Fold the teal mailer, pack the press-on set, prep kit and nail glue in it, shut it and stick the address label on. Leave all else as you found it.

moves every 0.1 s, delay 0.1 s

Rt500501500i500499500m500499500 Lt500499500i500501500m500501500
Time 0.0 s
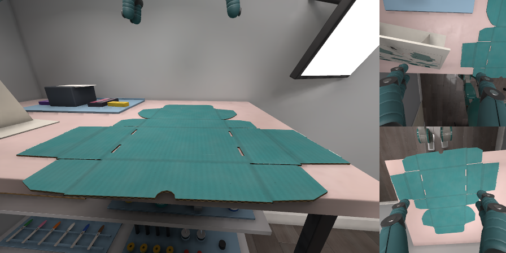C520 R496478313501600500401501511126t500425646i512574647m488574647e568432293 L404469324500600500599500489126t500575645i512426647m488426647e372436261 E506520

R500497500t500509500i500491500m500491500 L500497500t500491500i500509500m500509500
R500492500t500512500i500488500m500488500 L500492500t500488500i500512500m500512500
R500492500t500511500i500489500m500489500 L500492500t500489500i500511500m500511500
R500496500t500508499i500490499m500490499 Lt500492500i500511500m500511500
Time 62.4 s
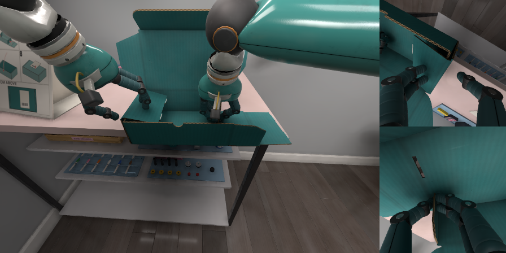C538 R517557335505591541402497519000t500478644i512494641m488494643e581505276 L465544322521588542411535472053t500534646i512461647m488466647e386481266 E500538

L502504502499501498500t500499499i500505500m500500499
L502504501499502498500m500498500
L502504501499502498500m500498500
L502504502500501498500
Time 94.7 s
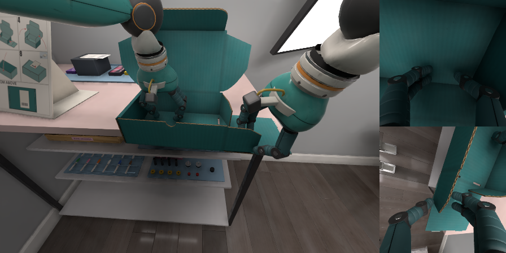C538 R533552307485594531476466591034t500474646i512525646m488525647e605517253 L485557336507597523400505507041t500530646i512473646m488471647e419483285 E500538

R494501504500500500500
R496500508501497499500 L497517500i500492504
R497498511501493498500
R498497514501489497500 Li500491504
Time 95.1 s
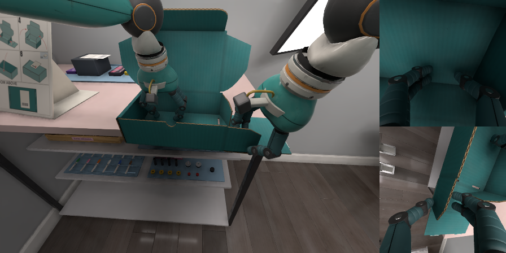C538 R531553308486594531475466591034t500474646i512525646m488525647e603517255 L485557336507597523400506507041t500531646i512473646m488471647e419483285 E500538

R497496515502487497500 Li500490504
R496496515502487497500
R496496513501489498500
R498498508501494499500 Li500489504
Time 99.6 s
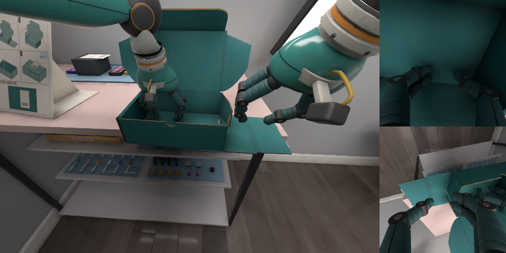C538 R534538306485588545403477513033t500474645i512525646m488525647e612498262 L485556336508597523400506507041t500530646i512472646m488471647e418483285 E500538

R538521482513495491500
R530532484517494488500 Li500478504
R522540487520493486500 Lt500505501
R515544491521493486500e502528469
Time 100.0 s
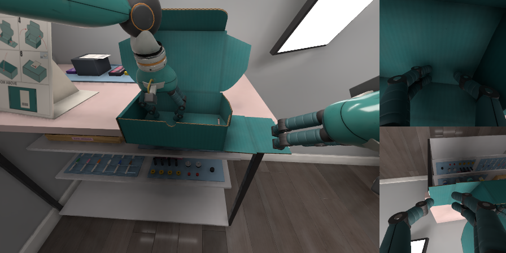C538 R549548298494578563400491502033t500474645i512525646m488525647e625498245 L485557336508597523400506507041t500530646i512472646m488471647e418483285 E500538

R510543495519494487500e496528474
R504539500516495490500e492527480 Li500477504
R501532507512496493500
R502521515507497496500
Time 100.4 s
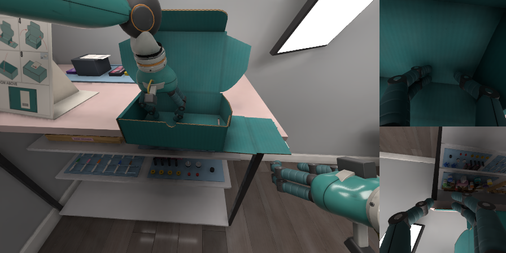C538 R553565296500560580401509493033t500474645i512525646m488525647e624510234 L485557336508597523400506507042t500530646i512471646m488471647e418484284 E500538

R503510522503499498500 L499517500
R503504526501500499500 Li500477503
R502502523
R501501514 Li500476503
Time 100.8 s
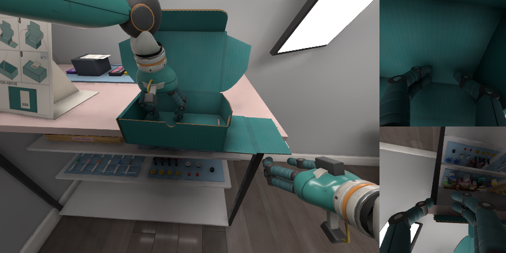C538 R554569305501555583401513492033t500474645i512525646m488525647e622512235 L485557336508597523400506507042t500530646i512471646m488471647e418483284 E500538

hold
hold
R501486502497498499500
R501471503494497499500
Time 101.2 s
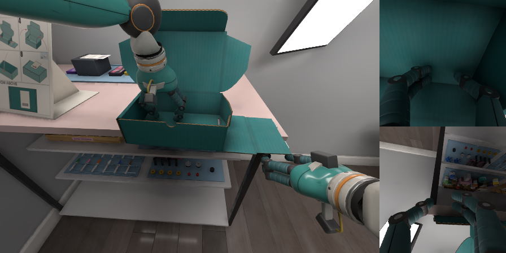C538 R554569307501556583401513492033t500474645i512525646m488525647e622512236 L485557336508597523400506507042t500530646i512471646m488471647e418483284 E500538

R499465505493496499500 L499516500
R497467505492495498500
R494467506492494498500e505469521 Li500476503
R490467507492494498500e500471523
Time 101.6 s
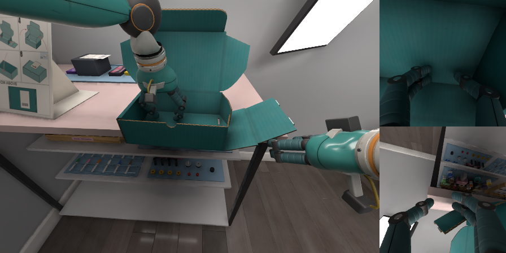C538 R553554307497565576402515484034t500474645i512525646m488525647e626501241 L485557336507597523400506506042t500530646i512471647m488471647e418483284 E500538

R484468508492495498500 Li500475503
R479470509492495498500 Lt500504500
R476476508491495498500m500503500
R474479509491495498500
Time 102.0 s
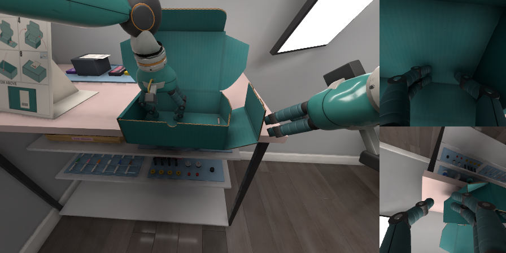C538 R546541309493573568405516474032t500474645i512525646m488523646e624491252 L485557336507597524400506506043t500531646i512471646m488471647e418483285 E500538

R471483509491495498500m500504500
R470486509491495498500 Lt500503500
R473490508492495498500m500504500
R477493507492495498500m500503501
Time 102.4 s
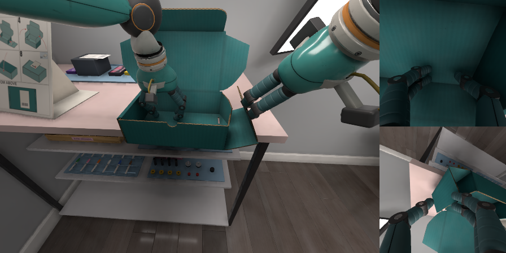C538 R534533312491582557408515464033t500474645i512524646m488525646e615487264 L485557336507597524400506506043t500531646i512471646m488471647e418483284 E500538

R480496507493495499500i500502501m500500501
R483498507494497499500m500499500
R486500506494500502500m500498500 Li500474503
R489501505495504507500 Li500474502
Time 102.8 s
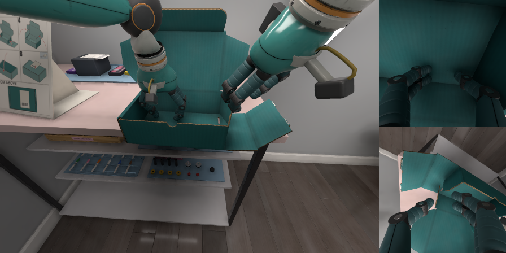C538 R526531314489587548410512458034t500474645i512525647m488526647e607485272 L485557336507597524400506506043t500531646i512471646m488471647e418483285 E500538

R494504503496510512500 Lt500502500
R498507502497514515500
R498508503498516517500
R498507503498516517500 Li500474503
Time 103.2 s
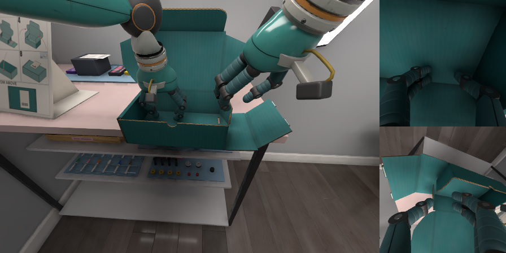C538 R523533314480587546404493472034t500474645i512525647m488525647e607489270 L485557336507597524400506506043t500531646i512471646m488471647e418483285 E500538

R498507503498515517500
R498507503498515517500
R498508502498516517500
R497508502498516517500 Lt500502500
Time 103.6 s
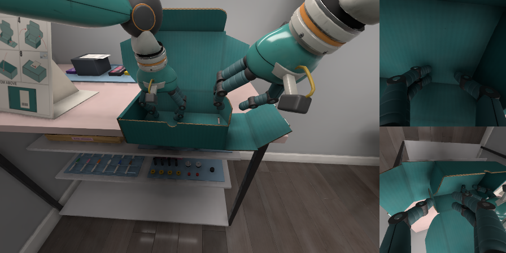C538 R522536315470582549405468496034t500474645i512525647m488525647e610496264 L485557336507597524400506506042t500531646i512471646m488471647e419483285 E500538

R497508502498515517500
R497507503498515517500
R498507503497513515500
R498507504498508512500
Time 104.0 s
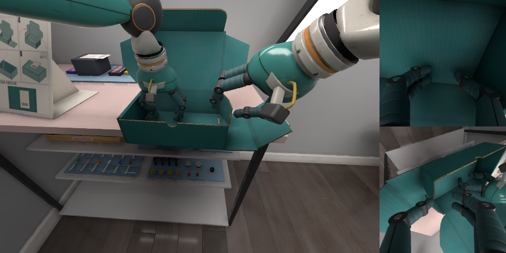C538 R521538316462575555418445518034t500474645i512525647m488525647e612506257 L485557336507597524400506506042t500531646i512471646m488471647e419483285 E500538

R497507508499497505500
R497507512500487498500
R498507514500481494500 Li500475503
R498508513500479493500 Lt500501500
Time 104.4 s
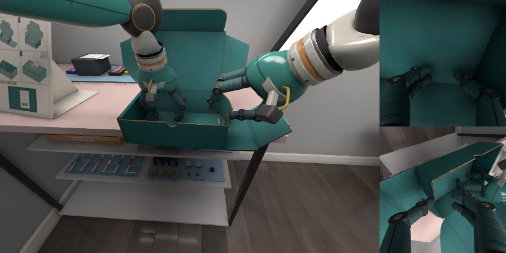C538 R519541319455573550419442512034t500474645i512525647m488525647e613507255 L485557336507597524400506506042t500531646i512471646m488471647e419483285 E500538

R498507513499482491500
R497507512499487488500
R496509509498496484500
R496512507497504481500
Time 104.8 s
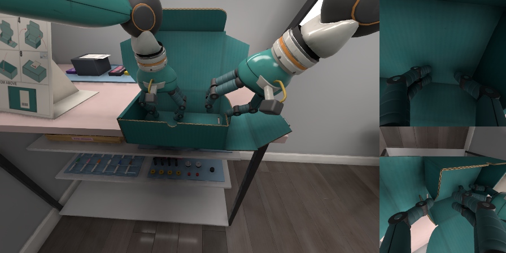C538 R518544323456581539411455492034t500474645i512525647m488525647e611499263 L485557336507597524400506506042t500531646i512471646m488471647e418483285 E500538

R496513506497508479500
R496514506497509479500
R496515506498509478500 Li500476504
R497514506498509480500
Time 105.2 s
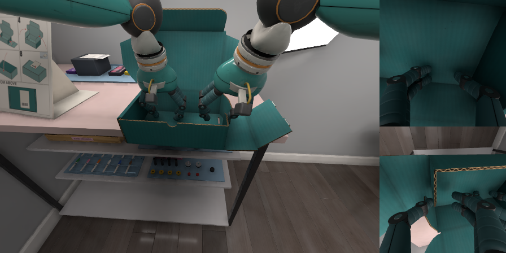C538 R517549325487592538401484504034t500474645i512525647m488525647e597498273 L485557336507597524400506506042t500530646i512471646m488471647e419483285 E500538

R498509504499506487500
hold
Li500476503
hold
